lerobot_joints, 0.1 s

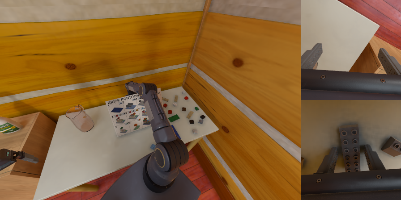R joints 19 70 2 43 -24 62 2, 636 -379 759, 0 0 -100, 18 98 0, 52. L joints -11 15 -18 96 -16 68 0, 441 299 1033, 0 0 -100, 0 100 0, 110. Torso joints 509. Base. Camera 32 -54 1523, 50 -46 -73, -68 -74 0
{"right_j1.pos": 19.4, "right_j2.pos": 70.5, "right_j3.pos": 2.1, "right_j4.pos": 42.8, "right_j5.pos": -23.5, "right_j6.pos": 61.9, "right_j7.pos": 2.0, "right_grip.pos": 47, "left_j1.pos": -11.1, "left_j2.pos": 15.4, "left_j3.pos": -18.1, "left_j4.pos": 95.6, "left_j5.pos": -16.4, "left_j6.pos": 68.3, "left_j7.pos": -0.4, "left_grip.pos": 100, "t1.pos": 509.2, "forward.pos": 0.0, "left.pos": 0.0, "turn_left.pos": 0.0}

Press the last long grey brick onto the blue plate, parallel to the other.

{"right_j1.pos": 19.4, "right_j2.pos": 70.6, "right_j3.pos": 2.1, "right_j4.pos": 42.6, "right_j5.pos": -23.5, "right_j6.pos": 62.0, "right_j7.pos": 2.0, "right_grip.pos": 11, "left_j1.pos": -11.1, "left_j2.pos": 15.4, "left_j3.pos": -18.1, "left_j4.pos": 95.6, "left_j5.pos": -16.4, "left_j6.pos": 68.3, "left_j7.pos": -0.4, "left_grip.pos": 100, "t1.pos": 509.2, "forward.pos": -0.3, "left.pos": -0.1, "turn_left.pos": 0.0}
